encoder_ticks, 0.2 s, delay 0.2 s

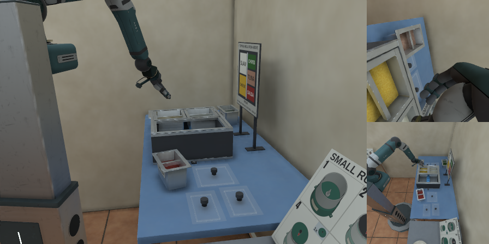R joints 26 66 91 -24 -55, 637 -298 1027, 11 -60 -79, 96 27 -7, 30, tips 15 24 124, 24 69 126, 7 69 125. Torso joints 935. Base. Camera -746 -553 1326, 95 12 -30, 12 -99 -4
2339,2803,3078,1770,1419,30,15,24,124,24,69,126,7,69,125,935,0,0,2048

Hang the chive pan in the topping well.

2341,2794,3095,1760,1418,30,15,24,124,24,69,126,7,69,125,935,38,0,2048
